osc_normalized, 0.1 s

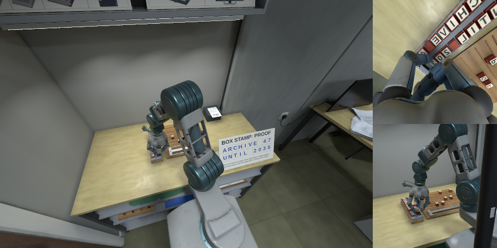R 508 197 57, 0 10 -99, 2 -99 -10, 23, tips 0 -20 158, -23 0 97, 0 22 157, 15 0 128. Base. Camera 19 143 752, 68 -17 -71, -24 -97 0

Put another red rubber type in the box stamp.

[0.000, 0.000, 0.012, 0.000, 0.000, 0.000, 0.72, 0.000, 0.000, 0.000, 0.000, 0.000, 0.000, 0.000, 0.000, 0.000, 0.000, 0.000, 0.000, 0.000, 0.000, 0.000]
